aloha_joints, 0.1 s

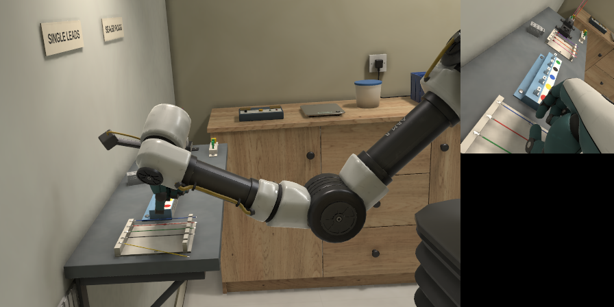R joints 47 2 75 -39 -106 78, 579 -356 889, 12 -3 -99, -3 -100 2, 3, tips 18 34 107, 18 60 108, 6 44 74, -10 40 66, -22 39 60. Torso joints 276. Base. Camera 486 580 1267, -5 -96 -28, -99 8 -7
[0.817, 0.034, 1.310, -0.677, -1.845, 1.369, 0.03, 0.018, 0.034, 0.107, 0.018, 0.060, 0.108, 0.006, 0.044, 0.074, -0.010, 0.040, 0.066, -0.022, 0.039, 0.060, 0.276, 0.000, 0.000, 0.000]

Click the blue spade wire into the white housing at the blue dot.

[0.825, 0.036, 1.300, -0.663, -1.867, 1.424, 0.03, 0.018, 0.034, 0.106, 0.018, 0.060, 0.108, 0.006, 0.044, 0.074, -0.010, 0.040, 0.066, -0.022, 0.040, 0.059, 0.276, 0.000, 0.000, 0.000]
